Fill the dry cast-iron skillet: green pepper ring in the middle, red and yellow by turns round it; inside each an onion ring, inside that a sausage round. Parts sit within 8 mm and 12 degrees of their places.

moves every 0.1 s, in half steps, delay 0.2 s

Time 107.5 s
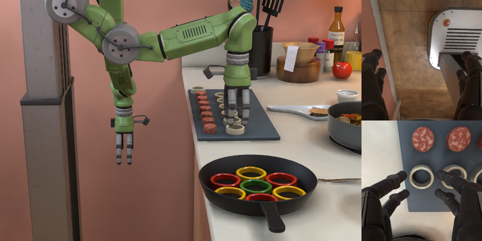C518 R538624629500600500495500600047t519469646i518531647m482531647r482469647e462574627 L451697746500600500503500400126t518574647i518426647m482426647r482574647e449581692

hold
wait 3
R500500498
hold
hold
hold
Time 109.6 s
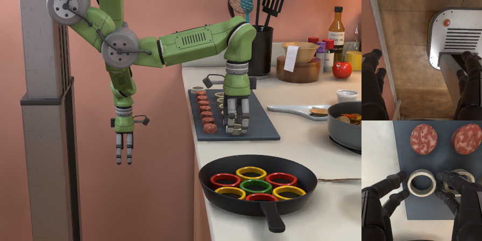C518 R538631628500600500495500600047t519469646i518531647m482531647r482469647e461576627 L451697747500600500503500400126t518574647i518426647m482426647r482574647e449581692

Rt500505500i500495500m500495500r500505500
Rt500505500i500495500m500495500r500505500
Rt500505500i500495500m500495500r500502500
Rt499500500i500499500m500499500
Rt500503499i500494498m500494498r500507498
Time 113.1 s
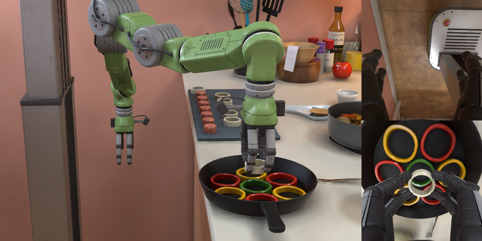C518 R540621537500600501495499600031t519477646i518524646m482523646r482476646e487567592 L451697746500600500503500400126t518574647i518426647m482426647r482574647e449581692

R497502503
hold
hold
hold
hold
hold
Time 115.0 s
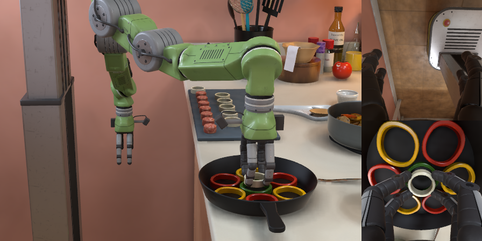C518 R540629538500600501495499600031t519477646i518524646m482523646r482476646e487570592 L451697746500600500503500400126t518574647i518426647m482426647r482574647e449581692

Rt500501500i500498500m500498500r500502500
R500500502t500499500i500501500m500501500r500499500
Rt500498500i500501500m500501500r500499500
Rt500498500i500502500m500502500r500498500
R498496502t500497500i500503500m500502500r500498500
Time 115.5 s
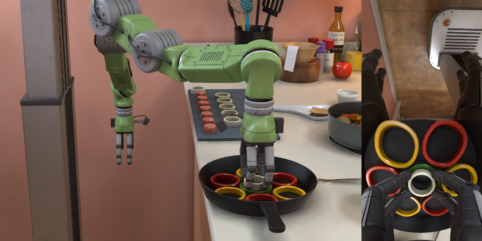C518 R540630537500600500495500600032t519476646i518524646m482524646r482475647e487571592 L451697746500600500503500400126t518574647i518426647m482426647r482574647e449581692

Rt500496500i500504500m500504500r500496500
Rt500497500
Rt500498500m500503500
Rt500499500m500502500
Rt500499500i500501500r500499500
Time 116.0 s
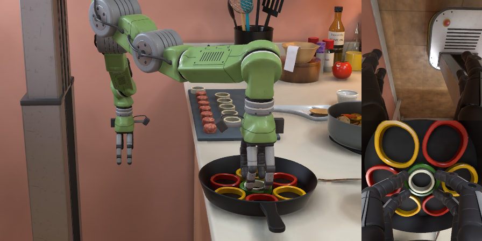C518 R541630537500600500495500600041t519471646i518529646m482528646r482471647e487571592 L451697746500600500503500400126t518574647i518426647m482426647r482574647e449581692

Rm500501500
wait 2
R497480503
R498460508498502500500t500498500i500502500m500501500r500499500e500498502 Le500498500
R504448530498508500500
R509450559500516500500
R513464587502526500500m500501500
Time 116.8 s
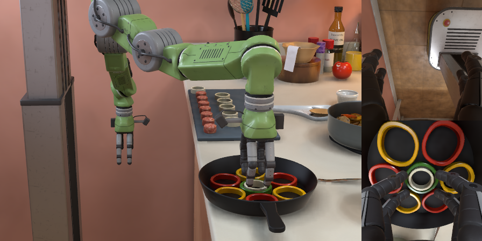C518 R541626538500600500495500600044t519470646i518530646m482530646r482470647e486571593 L451697746500600500503500400126t518574647i518426647m482426647r482574647e449581692

R513480604502536500500
R514492610502540500500
R514498610502540500500
R512500609502540500500
R512500611502540500500
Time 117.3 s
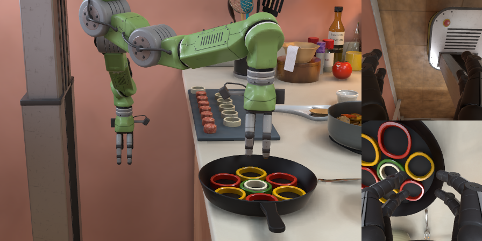C518 R544619559500600499520501598047t519468646i518532646m482531646r482469647e483570604 L451697746500600500503500400126t518574647i518426647m482426647r482574647e449581692

R509500613502540500500
R507500612502540500500e479502540 Le500498500
R505500612500540498500
R503500612502540498500
R499500613502540500500
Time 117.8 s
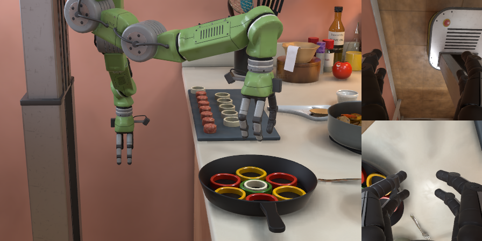C518 R547619584500600499550501587047t519468646i518532646m482531646r482469647e477570616 L451697746500600500503500400126t518574647i518426647m482426647r482574647e449580692

R497500612502540500500
R491502611502540500500
R487500610502540500500
R479500610502540500500
R474502607502540498500
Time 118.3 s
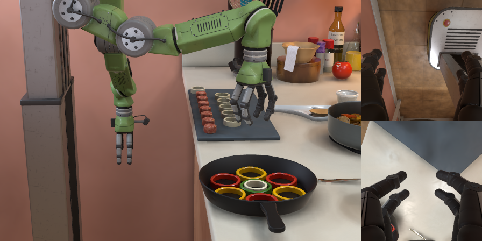C518 R548619612500600499577501564047t519468646i518532646m482531646r482469647e472568624 L451697747500600500503500400126t518574647i518426647m482426647r482574647e449580692

R465508599502540498500
R461512583502538500500
R464520558502532500500
R476526534502522500500
R489524514502512500500
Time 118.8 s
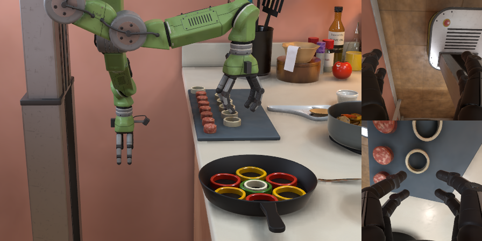C518 R541620641500600498595500530047t519468646i518532646m482531646r482469647e465565628 L451697747500600500503500400126t518574647i518426647m482426647r482574647e449580692

R495514505
R500506502
hold
hold
R498500500
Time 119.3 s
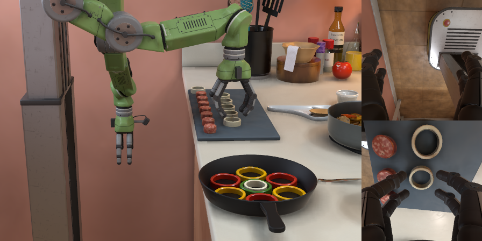C518 R538625645500600499598500520047t519468646i518532646m482531646r482469647e463566629 L451697747500600500503500400126t518574647i518426647m482426647r482574647e449580692

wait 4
R498500500
R498500498
hold
R500500500
hold
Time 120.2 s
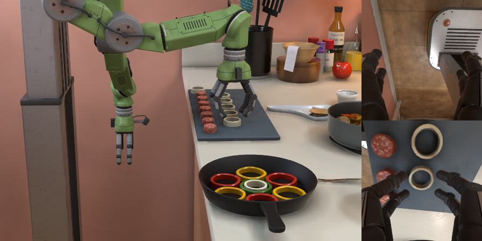C518 R538625645500600500598500520047t519468646i518532646m482531646r482469647e462566628 L451697747500600500503500400126t518574647i518426647m482426647r482574647e449580692

hold
R498508500
R498516500
R498520502
R500516502
R498512500
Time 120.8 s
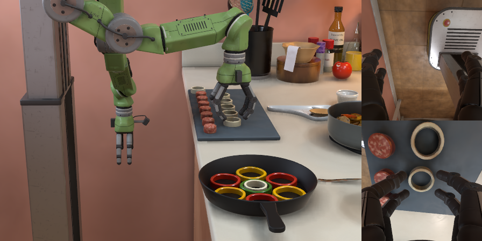C518 R538627645500600499598500520047t519468646i518532646m482531646r482469647e463567628 L451697747500600500503500400126t518574647i518426647m482426647r482574647e449580692

R498510500
hold
R500502502
hold
Rt500504500i500495500m500495500r500505500
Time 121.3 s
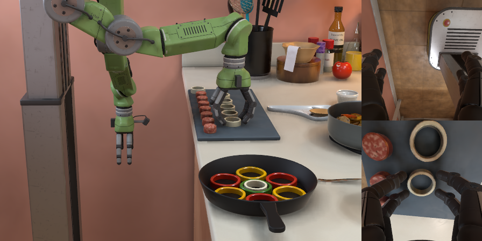C518 R538630645500600500598500520047t519468646i518532646m482531646r482469647e462568628 L451697747500600500503500400126t518574647i518426647m482426647r482574647e449580692

hold
Rt500504500r500505500
Rt500504500i500496500m500495500r500505500
Rt500504500i500496500m500495500r500505500
Rt500504500i500496500r500505500
Rt500499500i500500501m500499500r500501500
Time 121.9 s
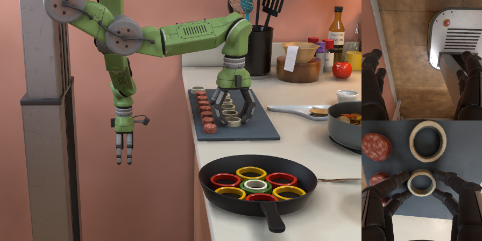C518 R538631645500600500598500520038t519473646i518527646m482526646r482474647e462568628 L451697747500600500503500400126t518574647i518426647m482426647r482574647e449580692

Rt500503499i500495499m500494498r500506498
Rt500505498i500491497m500491497r500509497
hold
Ri500493498
hold
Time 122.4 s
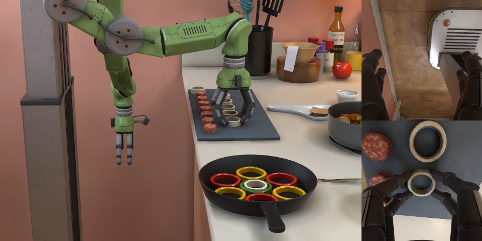C518 R538631645500600500598500520032t519475646i518524646m482524646r482476646e462568628 L451697747500600500503500400126t518574647i518426647m482426647r482574647e449580692

hold
R498480500
R501458496
R514446474
R528448451
R536462422500502500500
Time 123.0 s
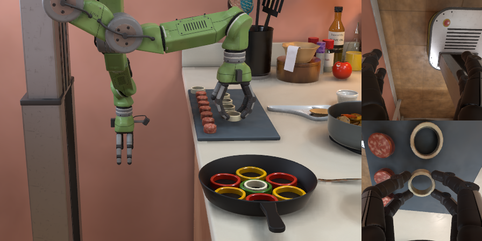C518 R538625644500600500598500520032t519476646i518523646m482524646r482477646e462566628 L451697747500600500503500400126t518574647i518426647m482426647r482574647e449580692

R537480402
R529494392500502500500
R521498388500502500500
R514500386
R509500387498502500500
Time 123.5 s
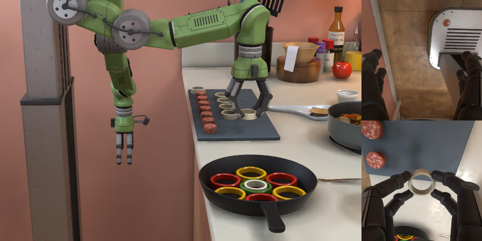C518 R546619622500600501598500519032t519476646i518523646m482523646r482477646e469564626 L451697747500600500503500400126t518574647i518426647m482426647r482574647e449580692

R505500388498504500500
R501500387
R499500387
R497500387498502500500
R495498386
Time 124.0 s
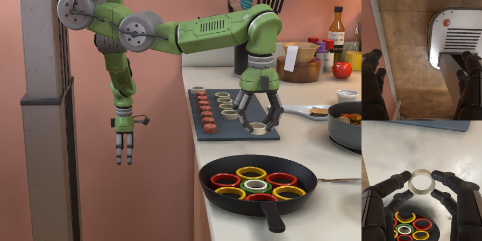C518 R548619592500600501599500516032t519476646i518523646m482523646r482477646e476564619 L451697746500600500503500400126t518574647i518426647m482426647r482574647e449580692

R493498388498502500500
R491500387
R488500389498502500500
R486498388
R486498388496504499500
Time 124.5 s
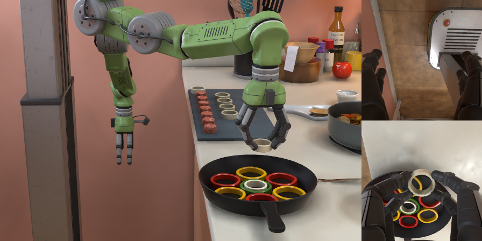C518 R547619563500600501599500515032t519476646i518523646m482523646r482477646e483563607 L451697746500600500503500400126t518574647i518426647m482426647r482574647e449580692

R486498388
R486500390498502500500
R485500394498502500500
R485502404
R486506425
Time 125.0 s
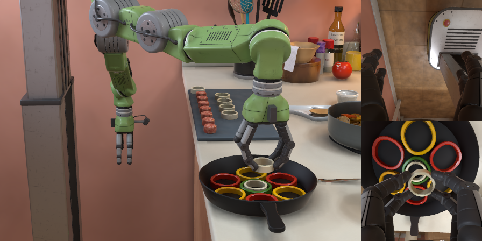C518 R544619537500600501599500513032t519476646i518523646m482523646r482477646e490559590 L451697746500600500503500400126t518574647i518426647m482426647r482574647e449580692

R491510451
R495510476498502500500
R499508496
hold
R499502504e498528502 Le502500498
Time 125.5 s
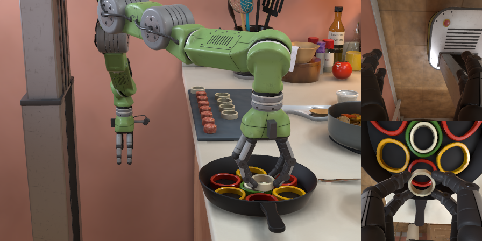C518 R541622519500600501599500512032t519476646i518523646m482523646r482477646e493554578 L451697746500600500503500400126t518574647i518426647m482426647r482574647e449580692

hold
R498500502
hold
hold
hold
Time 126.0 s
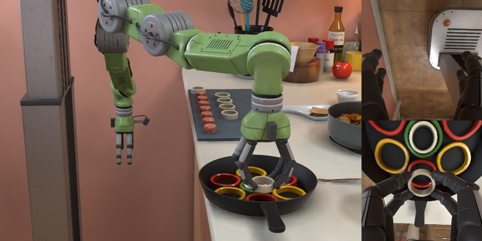C518 R542623519500600501599500511032t519476646i518523646m482523646r482477646e493558579 L451697746500600500503500400126t518574647i518426647m482426647r482574647e449580692

hold
R497496503
R497496503
R497496503
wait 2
R500510502
R500522502
R499528504
